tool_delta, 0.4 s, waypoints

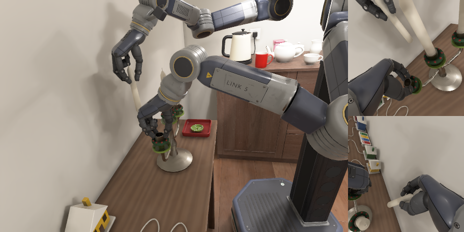R -152 184 611, 0 100 0, -89 0 -45, 11, tips 15 32 125, 24 58 125, 6 58 126, -10 41 61, -21 40 55. L -75 318 491, 0 100 0, 91 0 -42, 20, tips 16 -30 124, 24 -65 125, 6 -65 125, -10 -40 63, -21 -39 57. Base. Camera 1288, -5 48 88, 99 11 0

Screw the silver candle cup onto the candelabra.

R499500500500500500489t500504499i499498500m500497499r500500500l500500500 L499498500500500593485t499489497i499507498m501506498r500499496l500499497 B500500500
